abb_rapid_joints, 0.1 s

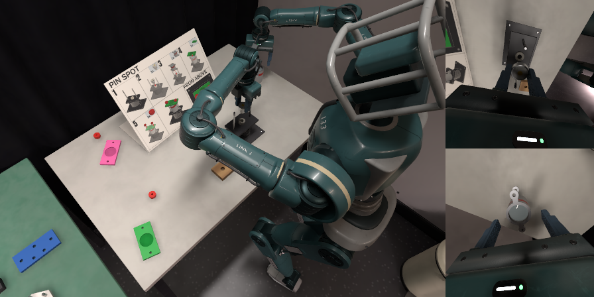R joints 99 41 -108 71 -79 82 -96, 566 -293 903, 0 0 -100, 83 56 0, 86. L joints 103 16 -93 96 -78 90 -16, 419 4 975, -1 1 -100, -99 10 1, 33. Torso joints 343. Base. Camera 1 602 1767, 37 -43 -83, -76 -65 0
T_ROB_R: MoveAbsJ [99.2,40.6,-107.6,70.6,-79.3,81.7,-95.8], vmax, fine, tool0;
T_ROB_R: g_MoveTo 86.0;
T_ROB_L: MoveAbsJ [102.6,15.7,-93.1,95.7,-77.6,89.6,-16.4], vmax, fine, tool0;
T_ROB_L: g_MoveTo 33.4;
Set_torso [343.1];
Set_base [0.0,0.0,0.0];

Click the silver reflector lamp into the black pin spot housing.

T_ROB_L: MoveAbsJ [100.8,16.0,-94.5,96.7,-79.6,87.7,-15.9], vmax, fine, tool0;
T_ROB_L: g_MoveTo 0.0;
Set_base [-0.2,0.0,0.0];
